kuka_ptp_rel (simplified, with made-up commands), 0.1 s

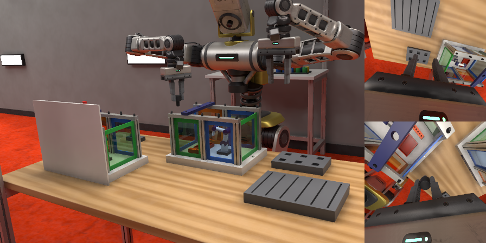R joints 105 28 -91 113 -75 91 15, 356 -59 223, 0 -1 -100, 94 -34 1, 24. L joints 115 74 -87 99 -78 115 37, 381 399 316, 0 0 -100, 17 -99 0, 38. Torso joints 420. Base. Camera 1346 961 477, -68 -69 -24, -70 71 -7

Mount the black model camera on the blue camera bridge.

R: PTP_REL {A1 0.94, A2 -4.60, A3 1.06, A4 -3.97, A5 1.24, A6 0.82, A7 0.92}
R: GRIP(0.0)
